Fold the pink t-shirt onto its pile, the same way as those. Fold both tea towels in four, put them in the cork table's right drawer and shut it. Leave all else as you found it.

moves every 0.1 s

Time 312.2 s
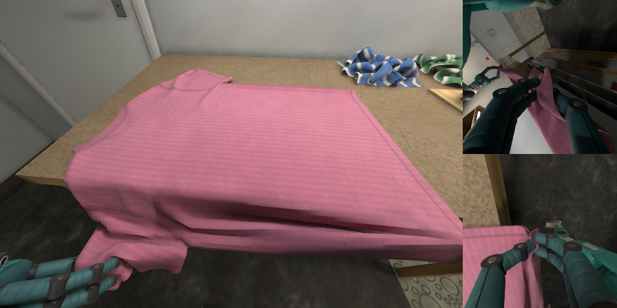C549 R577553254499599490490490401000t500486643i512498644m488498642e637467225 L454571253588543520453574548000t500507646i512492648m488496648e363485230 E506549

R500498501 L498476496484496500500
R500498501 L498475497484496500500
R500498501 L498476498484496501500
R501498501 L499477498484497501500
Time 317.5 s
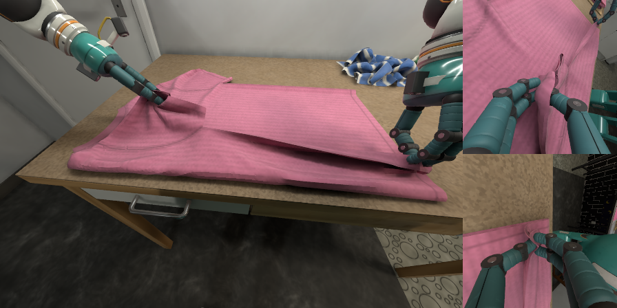C549 R580549290494577436492436424000t500486643i512498644m488498642e610481262 L458546330571570494534458416000t500506646i512493648m488496648e409446288 E506549

hold
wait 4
R500501500t500524487i500482489m500487492 L500501500502502500500t500485492i500513494m500513493
R500502500t500512495i500497497m500501499 L501502500503503500500t500498496i500502497m500501497
R500503500t500496501i500518501m500519503 L501503501504504499500t500513499i500488499m500485499
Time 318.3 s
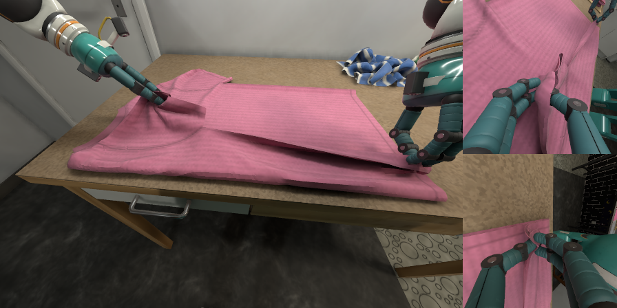C549 R580550290494577436492436424000t500486643i512499644m488499642e610481262 L459547330571570494532460414000t500507646i512493647m488496648e409446288 E506549

R500503500t500488503i500525502m500526504 L500503501504504499500t500519500i500482499m500479499
R500503500t500485503i500527502m500527504 L500503500503504500500t500521501i500482501m500478500
R499502500t500490502i500516502m500515502 L501503500503503500500t500511500i500489500m500488500
Ri500507501m500505501 L501502500502502500500t500504500i500496500m500496500
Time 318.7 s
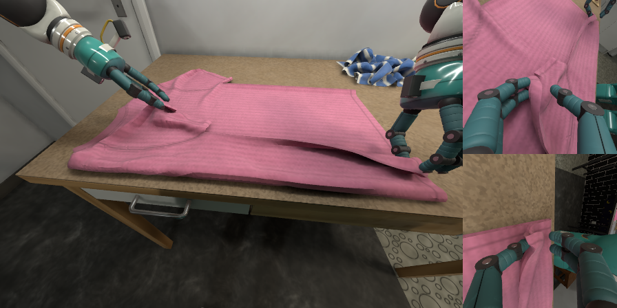C549 R580551290494577436492436424034t500474645i512524646m488525647e610482262 L459548330571570494527465410034t500527646i512476647m488475647e408448288 E506549

Ri500501500
Rm500499500
hold
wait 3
R501501504506500500500 L501500505
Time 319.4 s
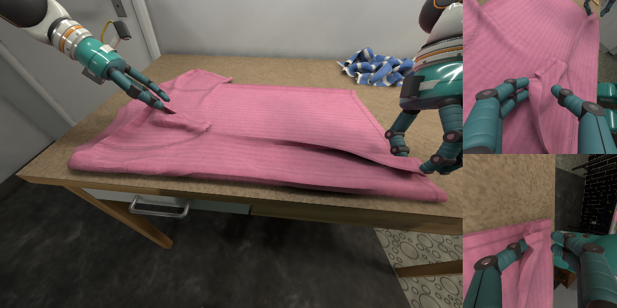C549 R580551290494577437492437423035t500473645i512525646m488525647e610482262 L459548330571570494526465410034t500527646i512475647m488475647e408448288 E506549

R501502507512500499500 L502500510
R502502509514500499500 L502500511
R502502511514500499500 L502500511
R501501512514500499500 L502500511
